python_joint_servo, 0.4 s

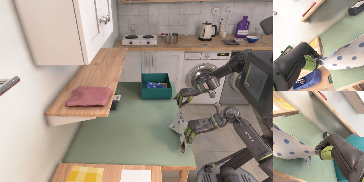R joints 42 25 -62 131 -2 -103 64, 442 -60 982, 34 -1 -94, 94 0 34, 0, tips 15 43 124, 22 50 126, 4 47 126, -12 46 122, -28 85 110. L joints 25 49 -38 138 11 -83 57, 447 200 980, 34 1 -94, -94 -1 -34, 0, tips 14 -42 122, 22 -48 125, 5 -45 124, -13 -47 121, -28 -49 109. Torso joints 457. Base. Camera 647 851 1625, 6 -86 -51, -100 -5 -3
right.servo_j([0.735, 0.430, -1.083, 2.287, -0.038, -1.799, 1.120])
right.gripper.move(0.000)
right.move_thumb(0.015, 0.043, 0.124)
right.move_index(0.022, 0.050, 0.126)
right.move_middle(0.004, 0.047, 0.126)
right.move_ring(-0.012, 0.046, 0.122)
right.move_little(-0.028, 0.085, 0.110)
left.servo_j([0.442, 0.860, -0.662, 2.413, 0.185, -1.457, 0.994])
left.gripper.move(0.000)
left.move_thumb(0.014, -0.042, 0.122)
left.move_index(0.022, -0.048, 0.125)
left.move_middle(0.005, -0.045, 0.124)
left.move_ring(-0.013, -0.047, 0.121)
left.move_little(-0.028, -0.049, 0.109)
torso.move(0.457)
base.move(0.000, 0.000, 0.000)

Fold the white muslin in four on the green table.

right.servo_j([0.862, 0.349, -0.944, 2.272, 0.153, -1.952, 1.042])
right.move_thumb(0.020, 0.080, 0.102)
right.move_index(0.018, 0.028, 0.114)
right.move_middle(0.005, 0.037, 0.120)
right.move_ring(-0.012, 0.047, 0.122)
right.move_little(-0.028, 0.088, 0.110)
left.servo_j([0.657, 0.799, -0.601, 2.393, 0.424, -1.665, 0.922])
left.move_thumb(0.020, -0.072, 0.106)
left.move_index(0.018, -0.026, 0.113)
left.move_middle(0.005, -0.036, 0.119)
left.move_ring(-0.013, -0.048, 0.122)
torso.move(0.458)
